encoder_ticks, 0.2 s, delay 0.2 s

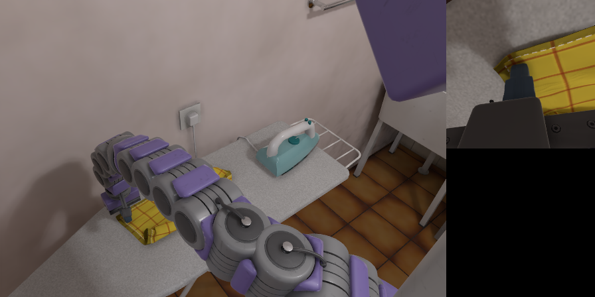R joints -41 26 18 9 -7 21 8, 663 189 893, 1 0 -100, 2 -100 0, 0. Torso joints 182. Base. Camera -17 325 1782, 59 -43 -68, -58 -81 1
1582,2349,2248,2146,1971,2290,2140,0,182,0,0,2048

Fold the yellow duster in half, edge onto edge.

1579,2357,2239,2134,1995,2299,2158,0,182,0,0,2048
